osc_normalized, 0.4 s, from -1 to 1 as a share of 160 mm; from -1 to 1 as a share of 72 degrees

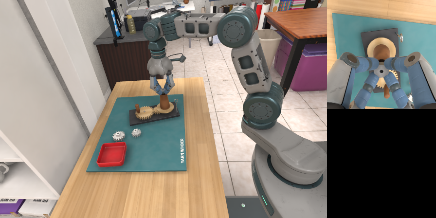R 500 -333 144, 0 0 -100, 63 77 0, 20, tips 0 -20 156, 20 0 156, 0 19 157, -19 0 157. Base. Camera 414 386 607, 10 -78 -62, -99 -5 -10

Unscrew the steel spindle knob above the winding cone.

[0.000, 0.001, 0.003, 0.001, 0.000, 0.664, 0.94, 0.000, 0.000, 0.000, 0.000, 0.000, 0.000, 0.000, 0.000, 0.000, 0.000, 0.000, 0.000, 0.000, 0.000, 0.000]
